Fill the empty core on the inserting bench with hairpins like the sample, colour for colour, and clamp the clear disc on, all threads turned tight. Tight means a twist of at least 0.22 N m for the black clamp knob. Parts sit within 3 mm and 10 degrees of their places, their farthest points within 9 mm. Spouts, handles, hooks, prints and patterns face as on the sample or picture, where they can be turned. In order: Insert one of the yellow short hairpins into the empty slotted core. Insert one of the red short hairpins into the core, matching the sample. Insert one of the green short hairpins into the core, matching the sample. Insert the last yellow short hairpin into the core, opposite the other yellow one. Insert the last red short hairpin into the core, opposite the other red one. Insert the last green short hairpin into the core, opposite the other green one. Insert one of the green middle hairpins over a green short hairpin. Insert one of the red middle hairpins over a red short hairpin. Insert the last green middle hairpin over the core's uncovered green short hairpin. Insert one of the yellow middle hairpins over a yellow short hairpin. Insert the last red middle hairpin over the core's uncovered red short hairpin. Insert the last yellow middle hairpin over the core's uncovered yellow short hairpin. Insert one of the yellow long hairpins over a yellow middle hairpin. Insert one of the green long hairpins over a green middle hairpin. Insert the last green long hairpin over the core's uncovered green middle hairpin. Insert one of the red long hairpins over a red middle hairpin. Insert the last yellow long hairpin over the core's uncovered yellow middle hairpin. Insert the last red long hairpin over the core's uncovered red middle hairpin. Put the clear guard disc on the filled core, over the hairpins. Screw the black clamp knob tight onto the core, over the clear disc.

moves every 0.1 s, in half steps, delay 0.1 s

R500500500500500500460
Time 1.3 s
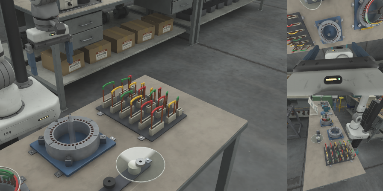C532 R434615467501600500428501431110e361553522

R504494505500500500460
R510488512500502500460
R528492531500506500460
R548508554500514500460
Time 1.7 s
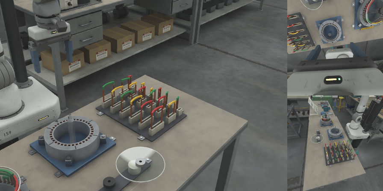C532 R436614468501600500427501431094e361553522

R565526571500522500460
R571538579500530500460
R572546580500534500460
R571550579502534499460
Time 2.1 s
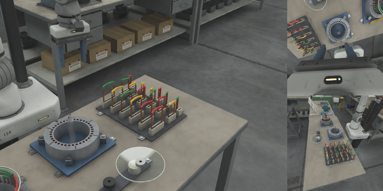C532 R449619483500600500417500445058e364553521

R571554579502532499466
R571554579502534499500
R571554579502534499500
R570554577502534499500
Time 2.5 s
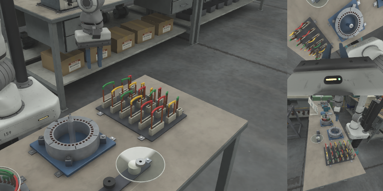C532 R463630499500600500406500466022e374554519

R570556577500534500500
R571556576500534500500
R573556577500534497500
R570554577500534497500
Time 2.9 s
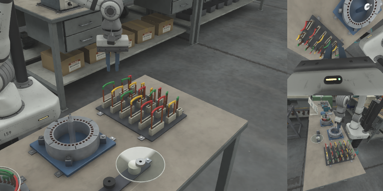C532 R478641514499600500401499489020e388557520

R570554577502532499500
R571556576502532499500
R571558576502534499500
R568558576500534500500
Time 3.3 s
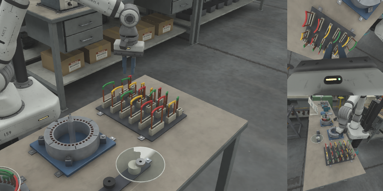C532 R492653530500600500401500513020e403563524

R566560575500534500500
R566564573502534499500
R562564568500530497500
R557566562500526497500
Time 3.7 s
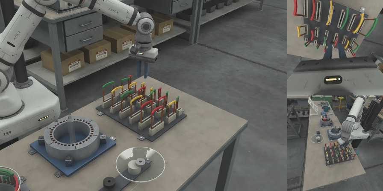C532 R504663544499600500406499534020e419572531

R541558546500518500500
R525546526
R509526508502502499500
R501510502
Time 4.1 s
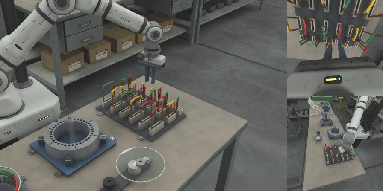C532 R513676554499600500411499546020e430582537

hold
hold
R500502500
R502508496
R505518493500502500500
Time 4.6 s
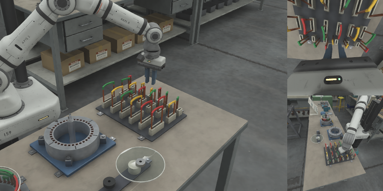C532 R513677554500600501411500546020e430582537

R508530491
R508538491500502500500
R505536493500502500500
R500526497500502500480
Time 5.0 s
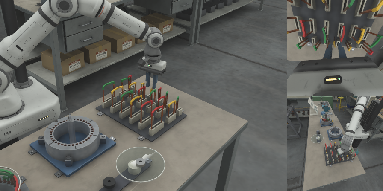C532 R515682552500600501412500547020e433585536

R500514500
R500508500
hold
hold
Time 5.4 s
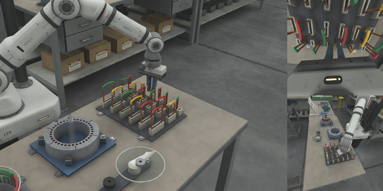C532 R515686552500600501412500548008e434586537

hold
hold
hold
R500484500
R500466500
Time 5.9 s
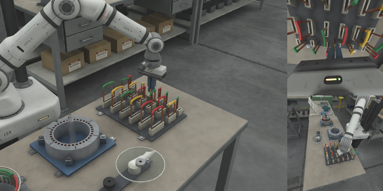C532 R515686552500600501412500548004e434586536

R500434500500498500500
R499412498500496500500
R495408494500482500500
R490422488500470500500
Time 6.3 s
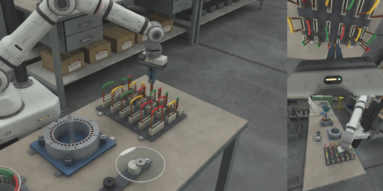C532 R515672551500600501411500546004e430582536

R486440480500462500500
R482452476500460500500
R478462471500458500500
R476468465498460501500
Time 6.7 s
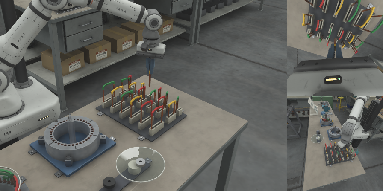C532 R512660547500600501402500520004e425577533

R474474462498460501500
R472478461500460500500
R471484459500460500500
R470488458500460500500
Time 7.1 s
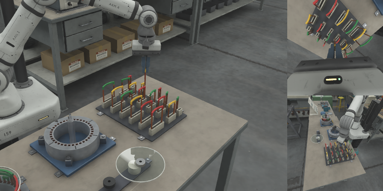C532 R506655539501600500400501491004e419572530

R471492459500458500500
R470494458500458500500
R470496458500460500500
R470500458498460501500
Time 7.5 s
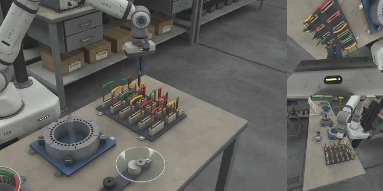C532 R500654531501600501408501462004e413568526

R470502458498460501500
R470504458500460500500
R470502458500460500500
R470504458500460500500
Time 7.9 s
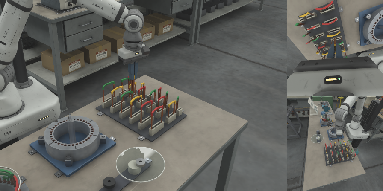C532 R494654522501600501422501437004e407565523

R470506458500458500500
R470506458498458501500
R470504458498460501500
R470506458500460500500
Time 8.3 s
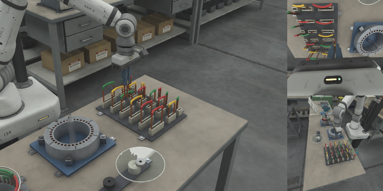C532 R488655513501600500444500417004e403562520

R470506458500460500500
R470506458500460500500
R470506458498460501500
R470506458498458501500
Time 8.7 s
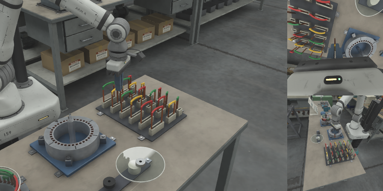C532 R481657505501600500469501405004e398561517

R470504458500458500500
R470506458500460500500
R470506458500460500500
R470506458499460498500
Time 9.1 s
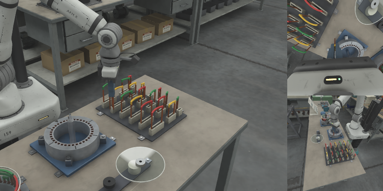C532 R475658496501600500498500400004e395559515

R470506458499460498500
R470508458498460501500
R470508458498460501500
R470508458498458501500
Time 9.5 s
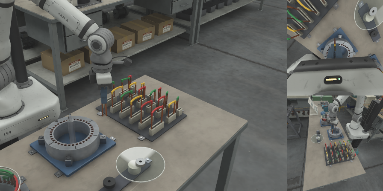C532 R469660487501600500527500404004e391558513

R468506459500458500500
R470508458500460500500
R470510458500460500500
R470510458498460501500
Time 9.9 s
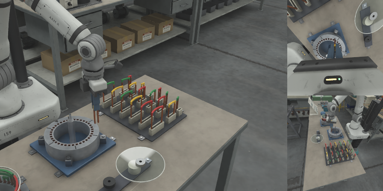C532 R463661479501600500551499414004e388558511

R468514456498462501500
R467516454500466500500
R472518461500476500500
R480518473500488500500
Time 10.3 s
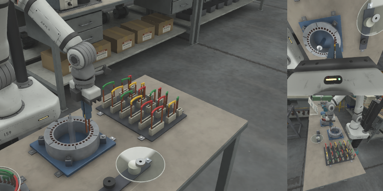C532 R456665469501600500573499432004e387558508

R490512488498494501500
R496504495
hold
hold
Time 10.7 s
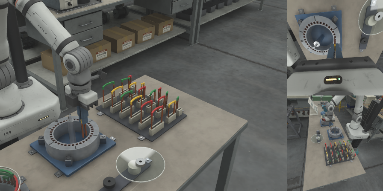C532 R454667467501600500576499435004e387558507

R500510500
R500520500502502499500
R500526500
R500524500
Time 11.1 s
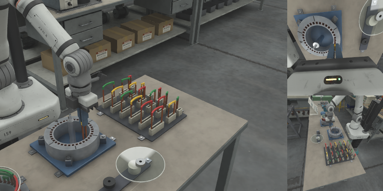C532 R454669467501600500576499435004e388558506

R500522500
R500522500
R500528500
R500536500
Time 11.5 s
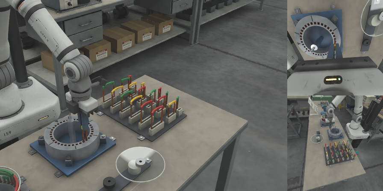C532 R454674466501600500576499434004e391559505

R500548500
R500554500
R500550500
R500538500
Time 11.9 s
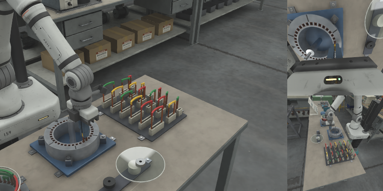C532 R454683466501600500576499434004e395561502

R500522500
hold
hold
R500510500500500500515
hold
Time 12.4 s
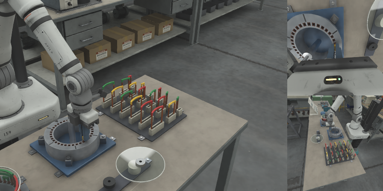C532 R454685466501600500575499434004e397563501

hold
hold
R498498501
hold
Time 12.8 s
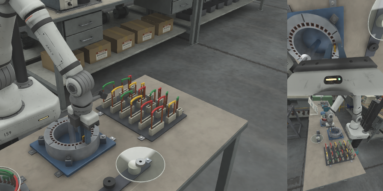C532 R454687466501600500576499434019e398563500

R500492500
R500478500
R506462508
R515448518
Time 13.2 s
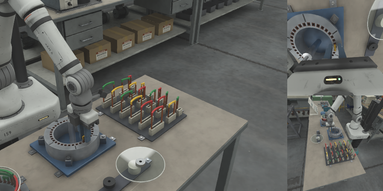C532 R454685466501600500576499434019e397562501

R533448540
R551458564500498500500
R566472583
R573482587
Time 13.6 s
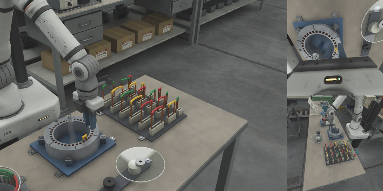C532 R460675474501600500576499435019e394560506

R573488590
R573492590
R573494590
R573496590
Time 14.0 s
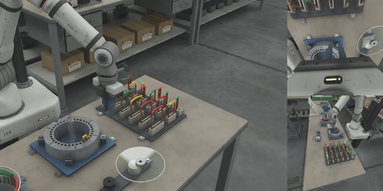C532 R475672492501600500576499435019e401562512

R573496590502498499500
R573496590
R574496589
R573496590
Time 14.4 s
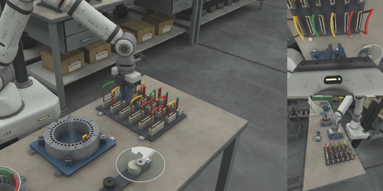C532 R491671511501600500577499436019e410566518

R573496590500498500500
R573498590
R573502590
R572504589
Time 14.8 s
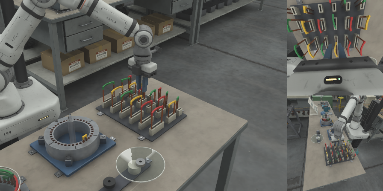C532 R506670530501600500577499436019e421574526

R569510586
R565518578
R551526561
R532528538503498500500
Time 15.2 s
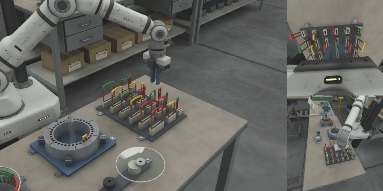C532 R520672547501600500577499437019e433585534

R513520515
R504510505
hold
hold
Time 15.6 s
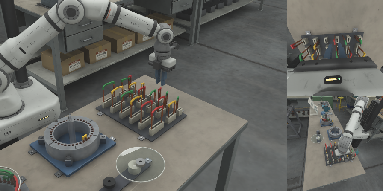C532 R525676552500600501578500437019e438590537

hold
R498508501500498500500
R500518503499494498500
R501530504500490500500
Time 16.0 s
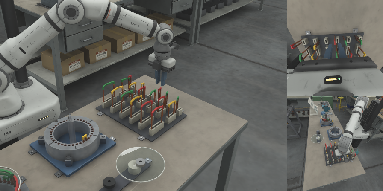C532 R524677553500600501578500438019e438590537

R501536504500490500500
R501534502500494500500
R498526501500498500481
R500516500
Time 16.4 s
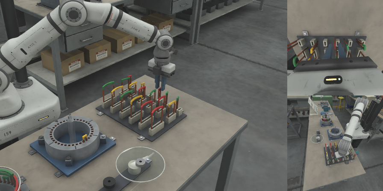C532 R525684553501600501582500442019e439593537

hold
R500502500
hold
hold
hold
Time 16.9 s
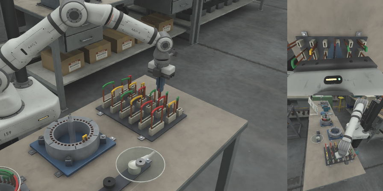C532 R525685553501600501582500442004e440593538

hold
R500486500
R500468500
R500436500
R497410497500498500500
R485394489500492500500
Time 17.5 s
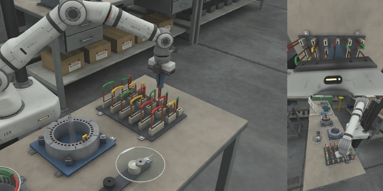C532 R525679553501600501582500442004e438591537

R474394478500488500500
R452408462500482500500
R435426447500478500500
R418448436498478501500
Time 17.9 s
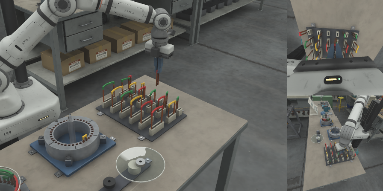C532 R519659549501600501586500449004e430581534

R411464431498478501500
R410482429498476501500
R408492428500476503500
R407498426500476503500
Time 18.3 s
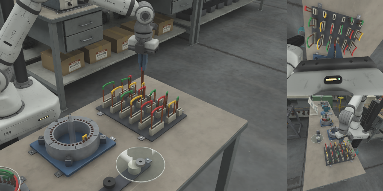C532 R504651537501600501592499462004e413568527

R410502427500478500500
R408504428500478500500
R407504426498476501500
R407504426498476501500
